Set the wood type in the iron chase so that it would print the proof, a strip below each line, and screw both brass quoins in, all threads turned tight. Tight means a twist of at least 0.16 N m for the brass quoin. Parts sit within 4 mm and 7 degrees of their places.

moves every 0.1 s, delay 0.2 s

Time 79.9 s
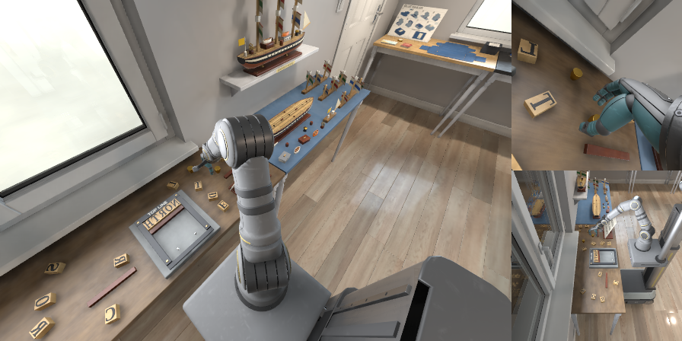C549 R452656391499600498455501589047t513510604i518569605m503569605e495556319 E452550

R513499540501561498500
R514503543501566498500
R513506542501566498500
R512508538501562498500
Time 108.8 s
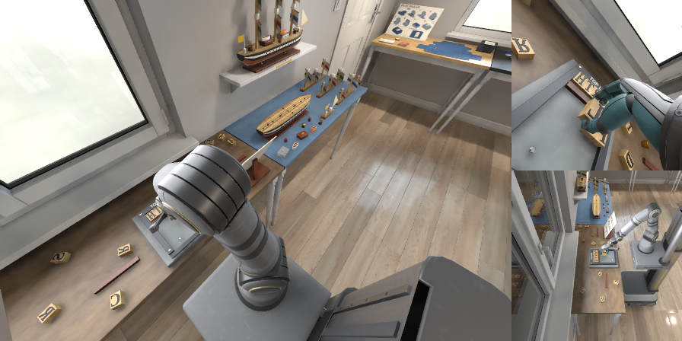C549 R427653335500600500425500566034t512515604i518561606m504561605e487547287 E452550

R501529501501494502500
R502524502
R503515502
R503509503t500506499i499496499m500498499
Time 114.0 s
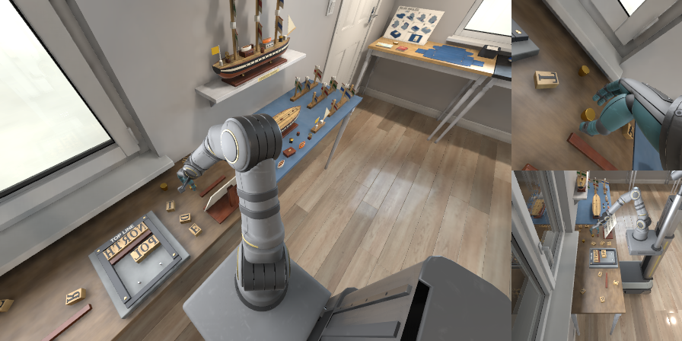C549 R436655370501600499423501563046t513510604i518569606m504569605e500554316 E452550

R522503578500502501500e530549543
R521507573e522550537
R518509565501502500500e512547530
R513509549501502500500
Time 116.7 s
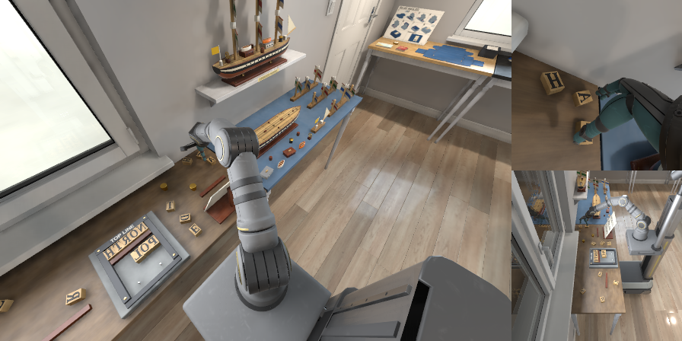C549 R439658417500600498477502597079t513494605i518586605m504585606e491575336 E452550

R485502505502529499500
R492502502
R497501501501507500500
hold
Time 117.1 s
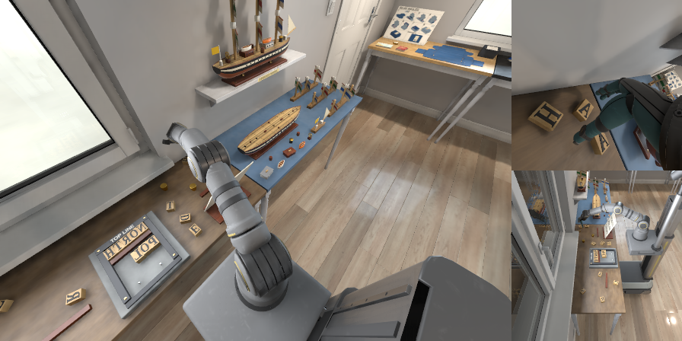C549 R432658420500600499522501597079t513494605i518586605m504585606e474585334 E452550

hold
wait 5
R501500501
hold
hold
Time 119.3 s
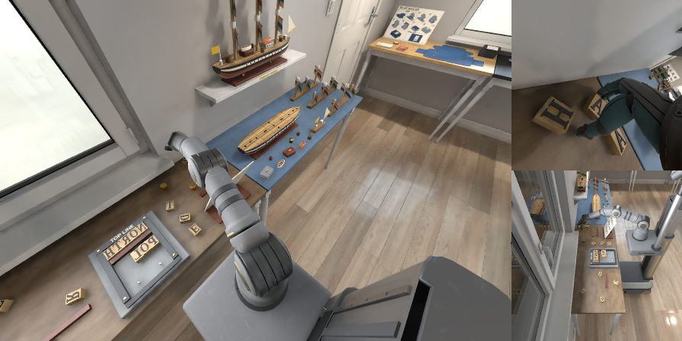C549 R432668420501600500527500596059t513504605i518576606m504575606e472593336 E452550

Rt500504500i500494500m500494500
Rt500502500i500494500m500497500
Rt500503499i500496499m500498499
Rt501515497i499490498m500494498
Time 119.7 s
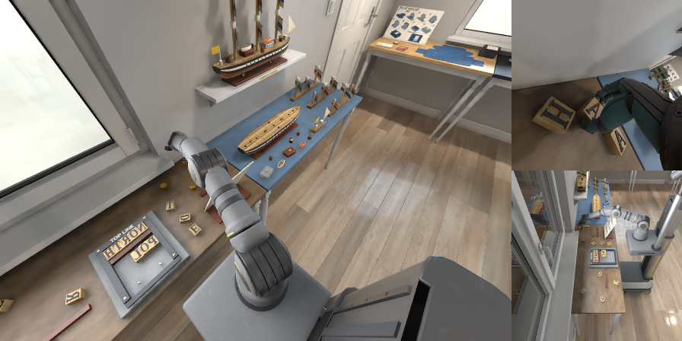C549 R432668420501600500527500596037t513514605i518565606m504562606e472593336 E452550

Rt502525493i499485496m500491497
Rt502523494m500493498
Rt502521495m500492498
Rt501517496i500488497
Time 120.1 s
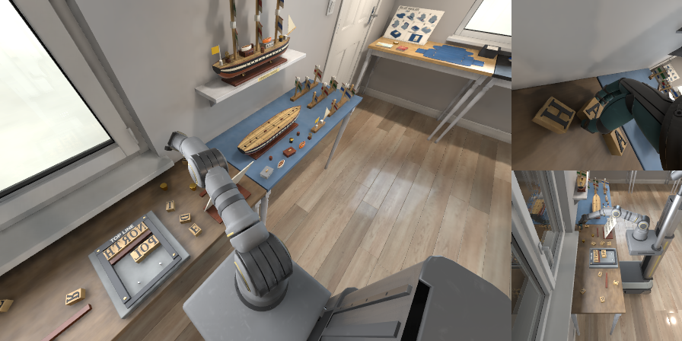C549 R432668420501600500527500596033t513516604i517562605m504561605e472593336 E452550

Rt501514497i500490498m500494499
Rt501512498i500492499m500495499
Rt500510498i500494499m500496499
Rt500508499i500495499m500497499
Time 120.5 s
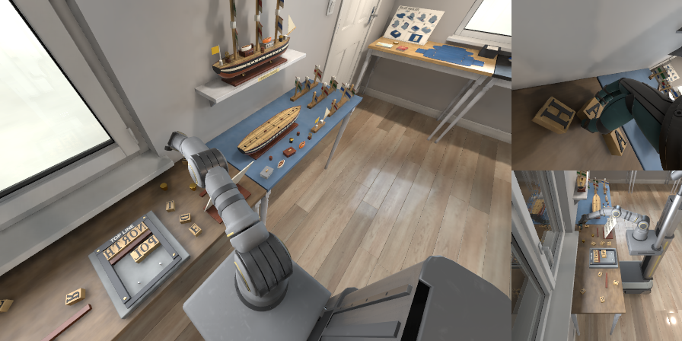C549 R432668420501600500527500596033t513515604i518562605m503560605e472593336 E452550

Rt500507499
Ri500496499
Rt500509499i500495500
Rt501511498i500494499m500496499
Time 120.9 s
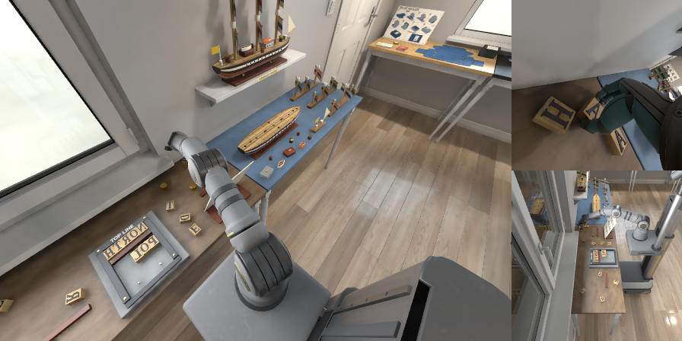C549 R432668420501600500527500596034t513514604i518562605m503560605e472593336 E452550

Rt501512498
Rt501510498
hold
hold
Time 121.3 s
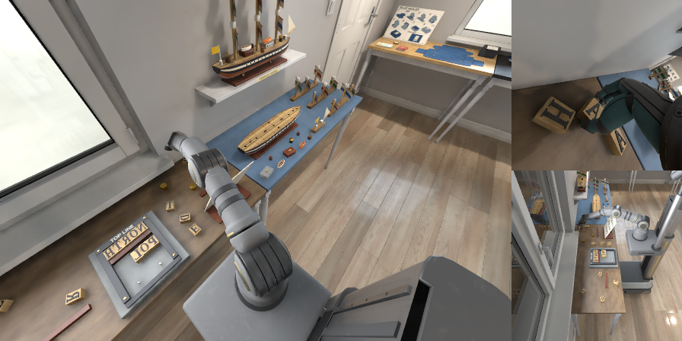C549 R432668420501600500527500596034t513515604i518562605m503560605e472593336 E452550

Rt501512498i500493499
R500498500t501513498
R500491500m500495499
R500482499
R499471493500498500500
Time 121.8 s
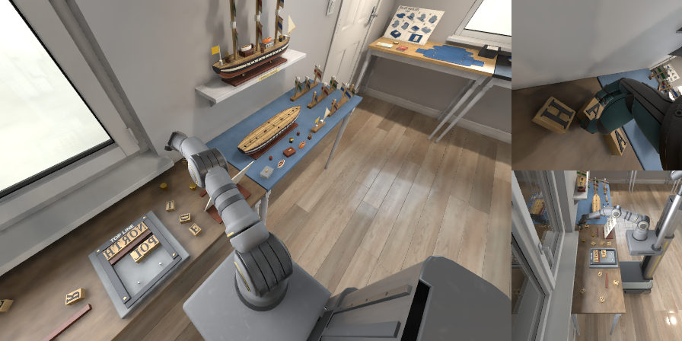C549 R432668420501600500527500596034t513515604i518562605m503560605e472593336 E452550

R496464485500496501500t500511499
R491465468499492501500
R487471452499488500500t500510499i500494499m501496499
R483481435499484500500t500509499i500495499
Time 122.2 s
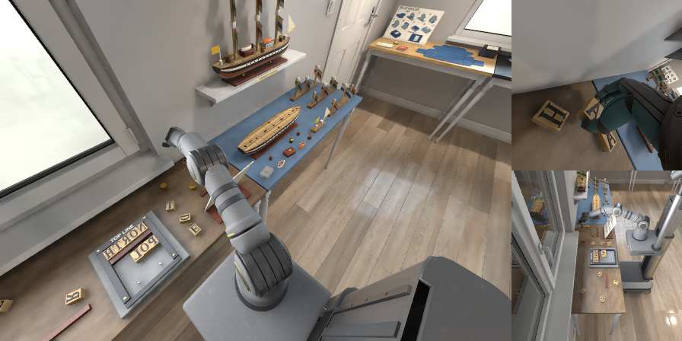C549 R432660419500600500525500597033t513515604i518562605m503561605e473586334 E452550

R481490425500481500500t500507499i500496499
R480496419500479500500t500506499i499497500m500497499
R479499416499479500500i499498500
R479500415499478499500e507469463
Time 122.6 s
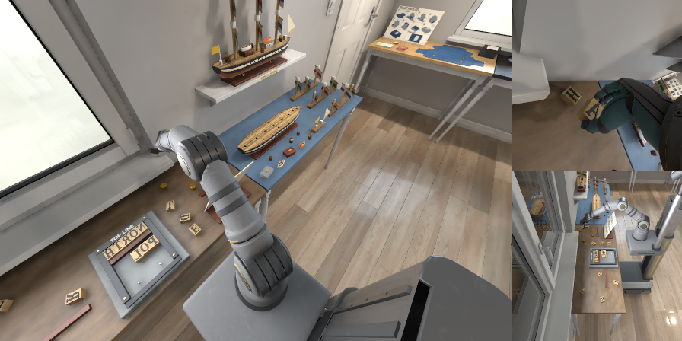C549 R426653400500600500509500600034t512514605i518561605m504561605e474569323 E452550

R479501415499479499500i500497499e508475466
R479501416499478500500t501507499
R478501416499479500500t501508499i500496499
R478500416499478500500t501510499i500495500m500496499
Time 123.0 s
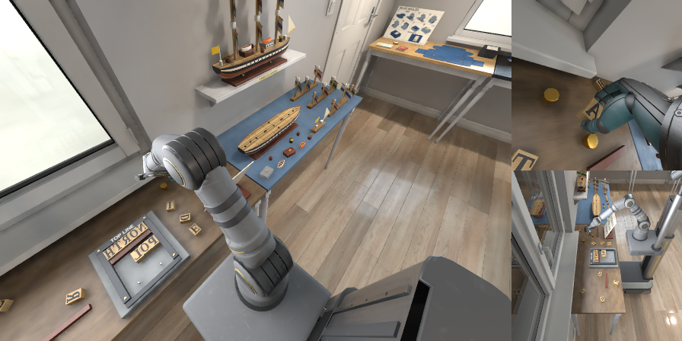C549 R420653373500600500484500599034t512514605i517562605m503561605e476558310 E452550

R478500417499479500500t501511498i500494499
R479500417499478500500
R478500417499479500500t500509499i500495499
R478500417500479500500t500508499
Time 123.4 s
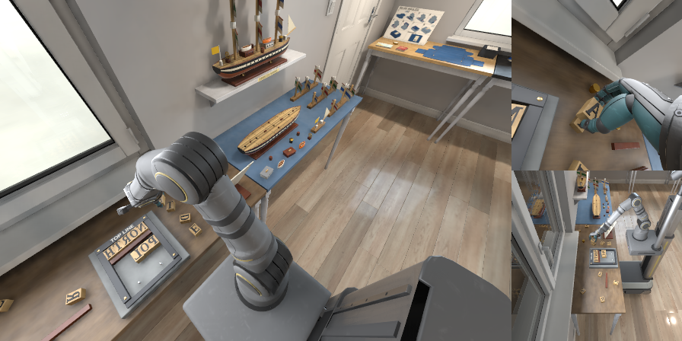C549 R412653345500600500461500592034t513515605i518562606m503561605e478553300 E452550

R479500418500479500500
R480499424500480500500
R483500432499482500500i500496500
R487500449499486500500
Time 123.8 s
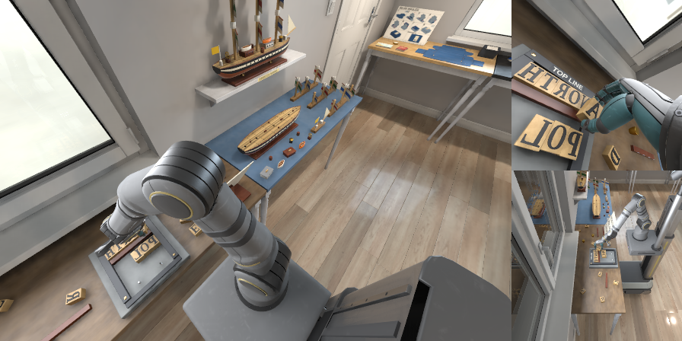C549 R405653317500600501440500580034t513515605i518562605m503561605e479551292 E452550

R491500465499491500500
R495499482t500507499
R498499492t500506499i499497499m500497499
R499499498500499500500
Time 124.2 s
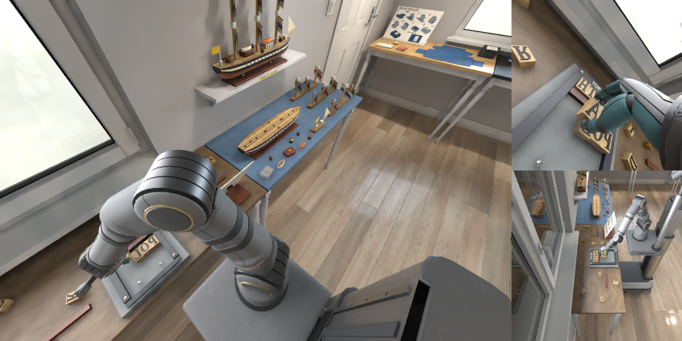C549 R400653298500600500427500568034t513515605i518562606m503561605e477551289 E452550

Rt500505499i500498499
Rt500508499i500497499
Rt500511498i500495499m500496499
Rt500513498i500493499m500495499
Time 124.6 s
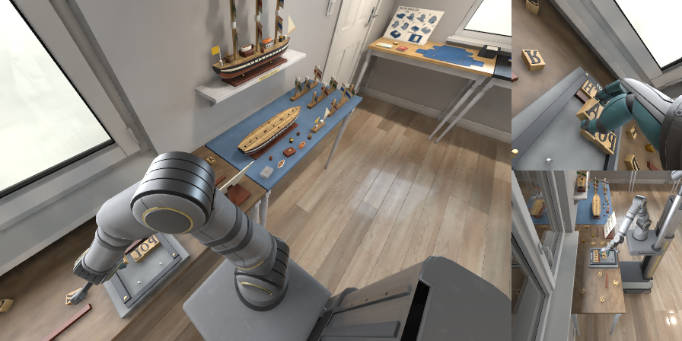C549 R399653296500600500426500567034t513514604i517562605m503560605e477551288 E452550

Rt501514498
hold
Rt501512498
Rt500510498
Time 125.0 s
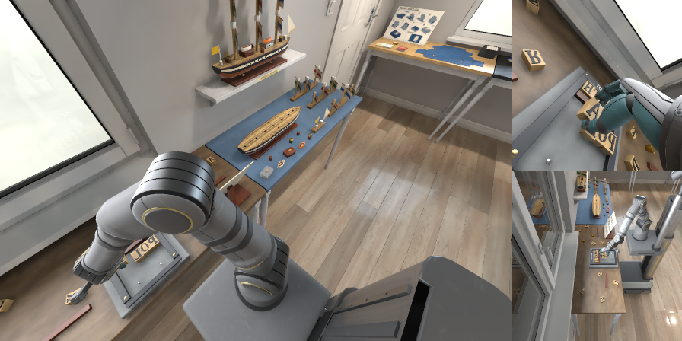C549 R399653296500600500425500567033t513515604i518562605m503561606e477551288 E452550

Rt500509498i500495499
R501507502501498500500t500507499m501496498
R503519502504493501500i499496499
R505527503504492501500t501510499
R505527503503493500500t501513498i499494499m500495499
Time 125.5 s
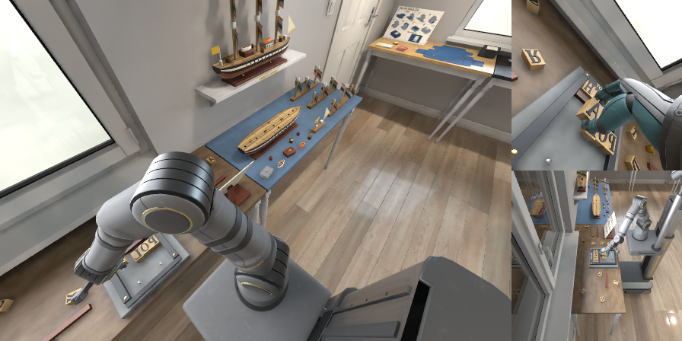C549 R399654296500600501425500566034t512514604i518561605m504560605e477551288 E452550

R505520503501497500500t501515498i500493499
R504512504i500492499m500494499
R503507503t500507499i500496499m500497499
Rt500499500i499500500m500500499
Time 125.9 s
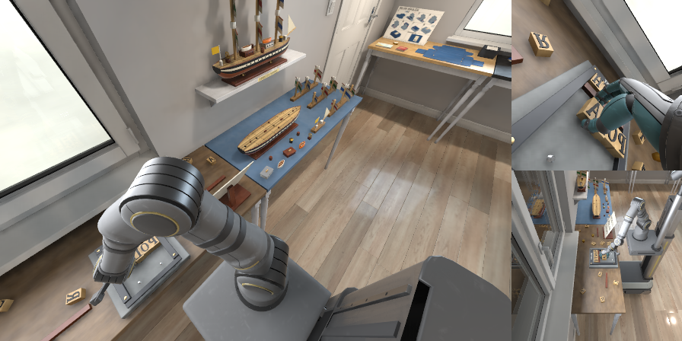C549 R401662297500600504420497560033t513515604i517562605m504561605e472554288 E452550

Rt500498500i500501500m500501500
Rt500498500i500502500m500502500
Rt500498500i500502500m500502500
Rt500498500i500503500m500503500
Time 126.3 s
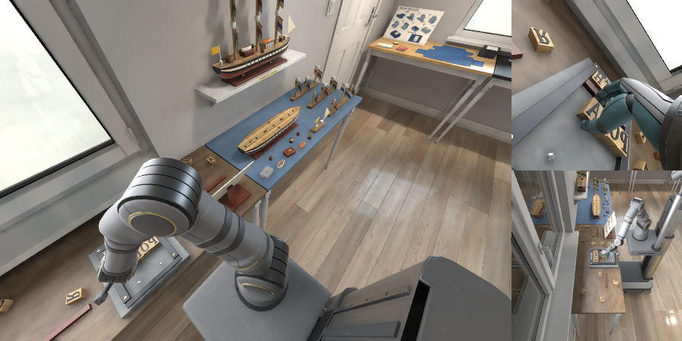C549 R401663297499600504420497560037t513513605i517563605m504562605e471554289 E452550

Rm500503500
Rm500503500
Rt501500500
Rt500501500
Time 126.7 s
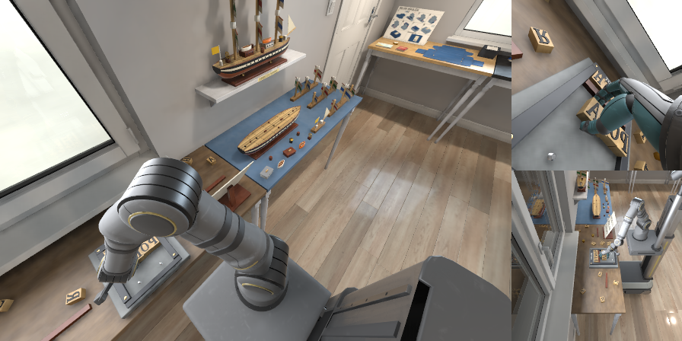C549 R401663297499600504420497560042t512511605i517566605m504566605e471554289 E452550

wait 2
R500492501498500500500
R500484502496500500500
R500474502496500500500
R501469501
R500463500
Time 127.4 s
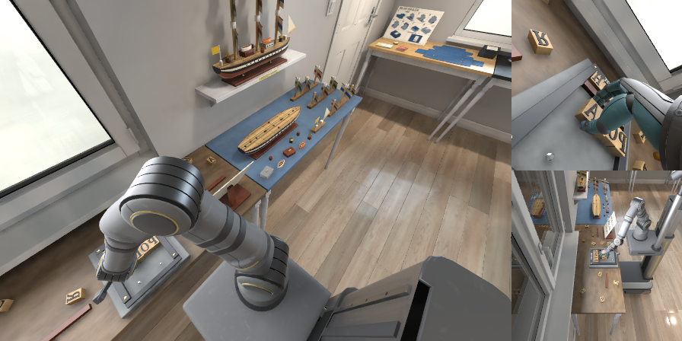C549 R401661298499600503420498561042t513512605i517566605m504567605e473553289 E452550

R500456500
R500440501
R500424501
R501413501
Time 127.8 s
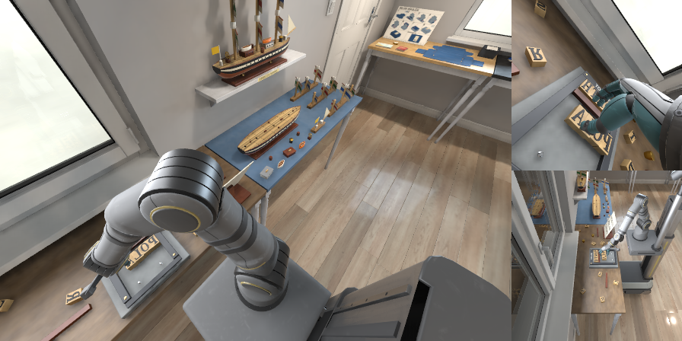C549 R401650298499600501420499561042t513512605i517566605m504567605e481549288 E452550

R501411500
R501423499
R501440499
R501463499
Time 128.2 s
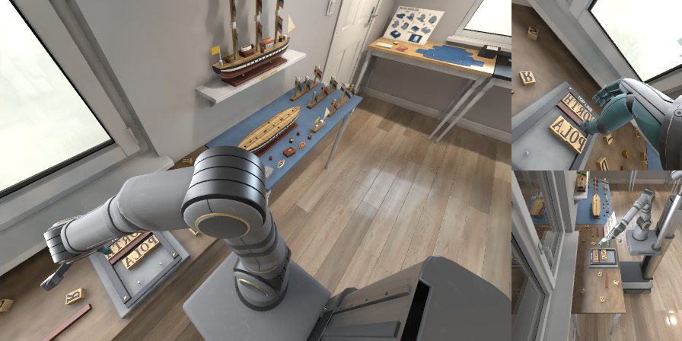C549 R401623298499600501421499561042t513512605i517566605m504567605e496545284 E452550

hold
hold
hold
hold
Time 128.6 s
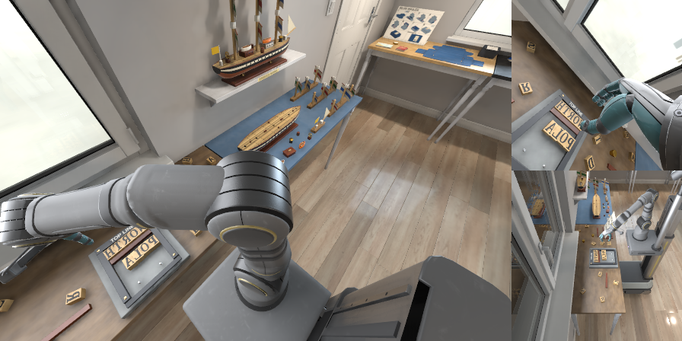C549 R401608297499600500420499561042t513512605i517566605m504567605e501544282 E452550

hold
hold
R500500502
hold
hold
R500500502
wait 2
B500504500
B500516500
R499500500 B500532500
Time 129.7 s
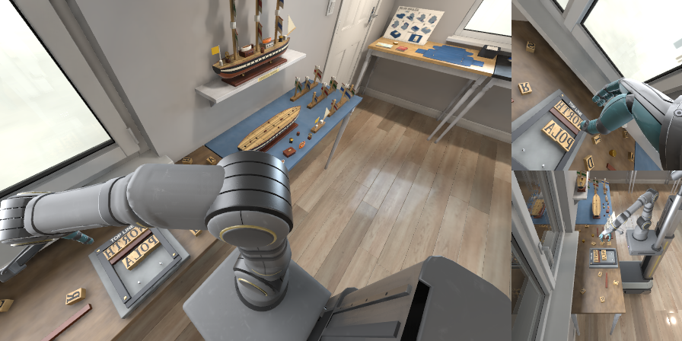C549 R401608298500600500420499561042t513512605i517566605m504567605e501544282 E452550

B500546500
B500554499
B500556499
B500551499
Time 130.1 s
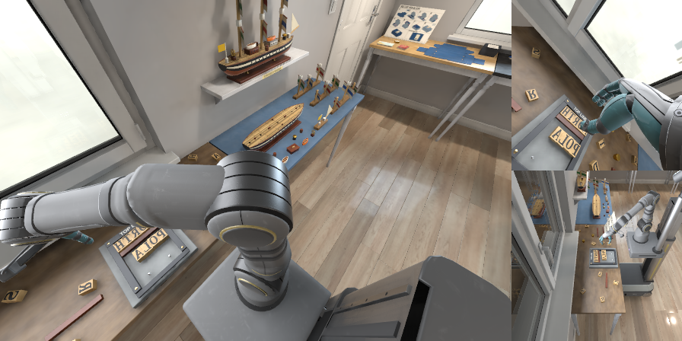C549 R401608298499600500420499560042t513512605i517566605m504567605e500544281 E452550

B500539500
B500523500
hold
hold
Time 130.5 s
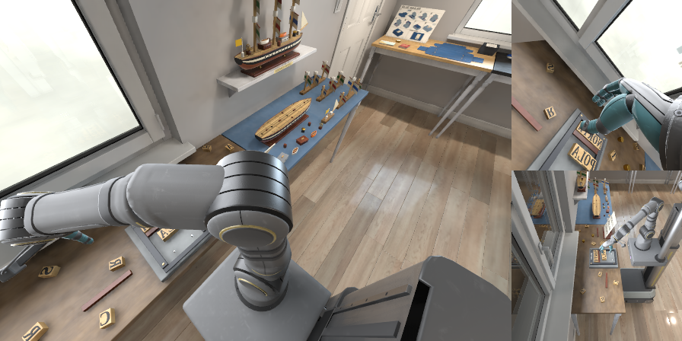C549 R402608298500600501420499560042t513512605i517566605m504567605e502544283 E452550

hold
hold
hold
hold
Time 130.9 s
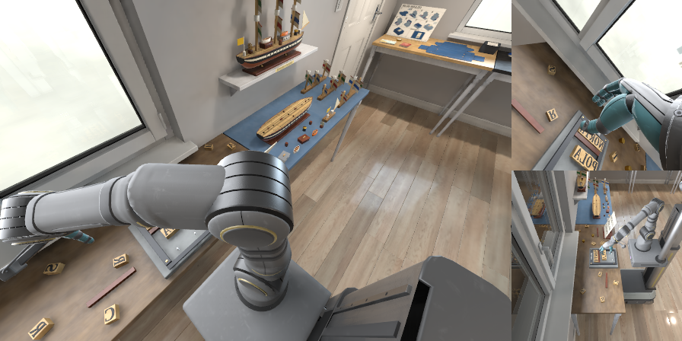C549 R401608298499600500420499561042t513512605i517566605m504567605e501544281 E452550

hold
R496504498500496500500t500497500i500503500m500503500
R492509493499491500500
R482519484499481499500m500502500
R474529476499472500500
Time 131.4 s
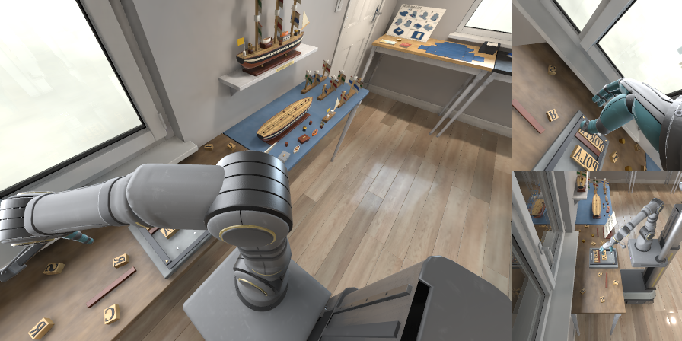C549 R401608298500600501420499560042t513512605i517567605m504567605e501544282 E452550

R465539468500462500500
R459545463500456500500
R456549459500452500500
R454550458500450501500
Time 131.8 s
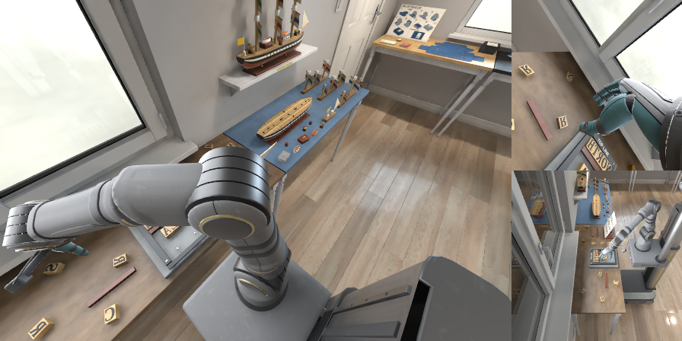C549 R394616291500600500407500536047t512510605i517569605m504569605e494545285 E452550

R454551458499450501500
R454550458499450501500
R453549458498450501500
R454548458498450502500
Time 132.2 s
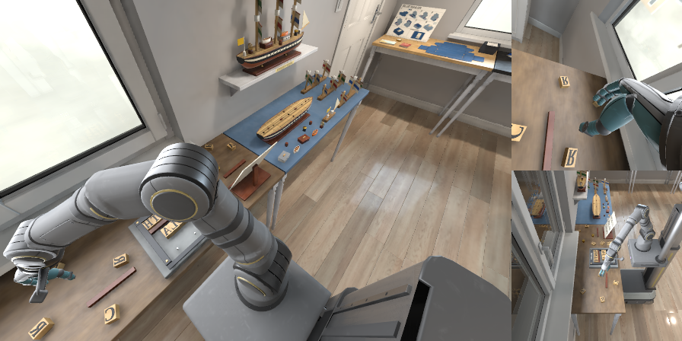C549 R379633277501600501402502481047t512509605i517569605m504569605e475553295 E452550

R457546461498454502500
R462542466499459501500
R472533475499469501500
R482524483500479500500
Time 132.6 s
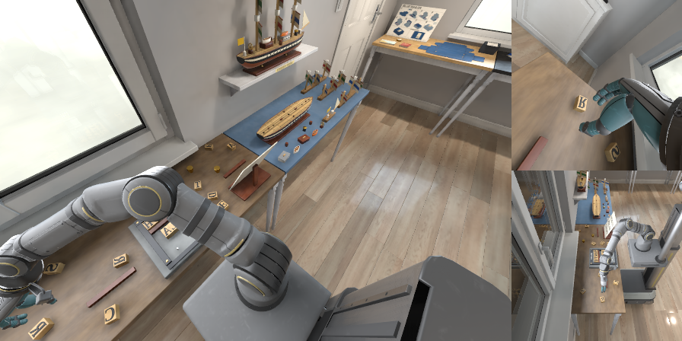C549 R364648262501600500427501432047t512509605i517569605m504569605e453578304 E452550

R492513492500489501500
R497505498500495501500
hold
hold
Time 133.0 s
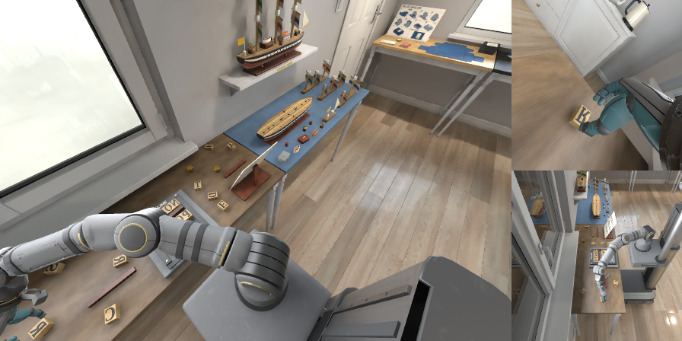C549 R356658255501600500450500413047t512509605i517569605m504569605e443599295 E452550

R500499500
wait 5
R501498501
hold
hold
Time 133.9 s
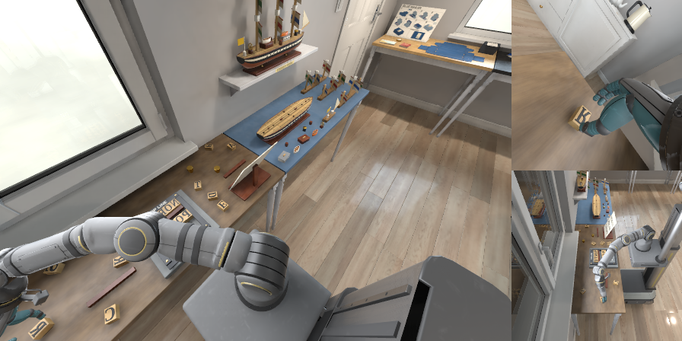C549 R356658255500600500451500413047t512509605i517569605m504569605e442600294 E452550

hold
R501509500
R501518500
R501527500
R500528501
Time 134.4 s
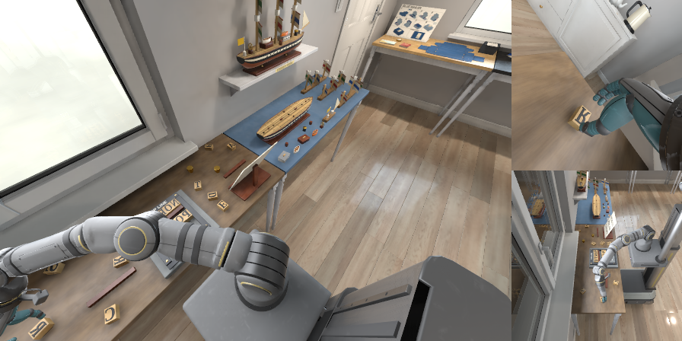C549 R356658255500600500451500413047t512509605i517569605m504569605e443600294 E452550

R500521501
Rt500503500i500497500m500497500
Rt500505500i500495500m500495500
Rt500505500
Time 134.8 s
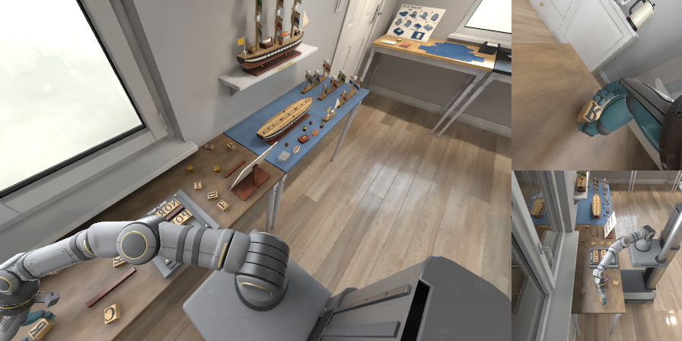C549 R356667255500600500451500413047t512509605i517569605m504569605e442605294 E452550

Rt500505500i500495500m500495500
Rt500504500m500496500
Rt501509498i500494499
Rt502521495i500487497m500494498
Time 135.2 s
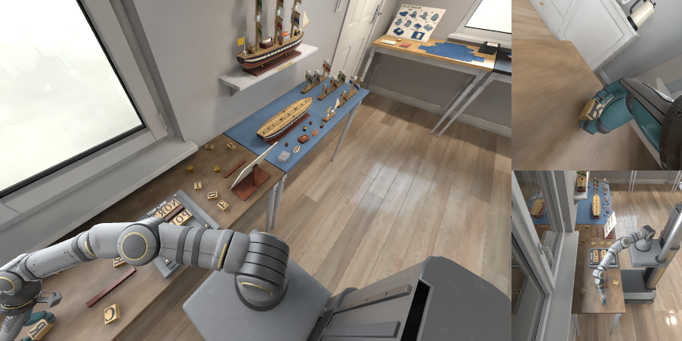C549 R356668255500600500451500413037t513514605i517564605m504564605e442605293 E452550

Rt502528491i500483495m500492497
Rt502523493i500485496
Rt501521495m500492498
Rt501519495i499487497
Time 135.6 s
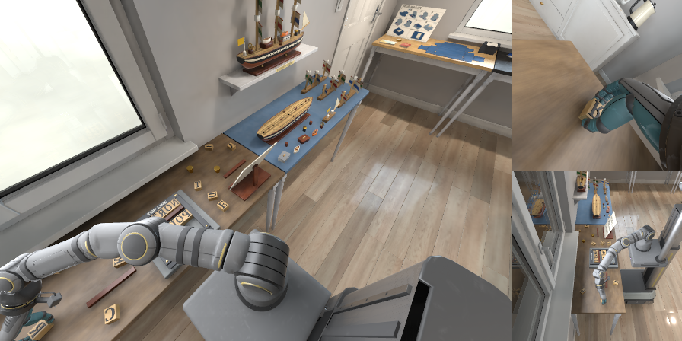C549 R356668255500600500451500413033t513517604i518562605m504562605e442605293 E452550

Rt501516497i499489498m500494499
R501498501t501513497i500491498m500495499
R501491501t501511498i500493499m500496499
R502481502t501509498i500494499m500497499
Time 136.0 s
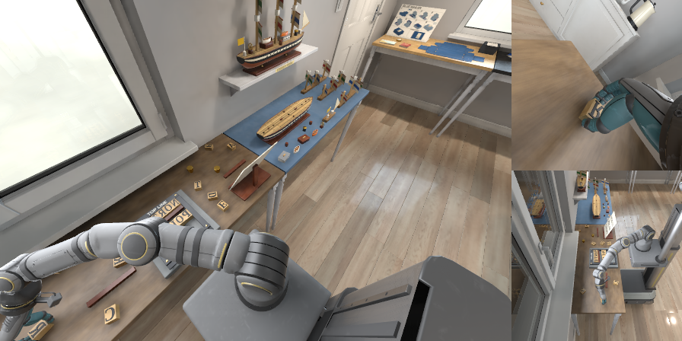C549 R356668255500600500451500413033t513517604i517562605m503562605e442605293 E452550

R506470506500497500500
R512464512500493500500
R524465524500485500500t500512498i500492499m500496499
R536470536500477499500t501515497i500491498m500495499
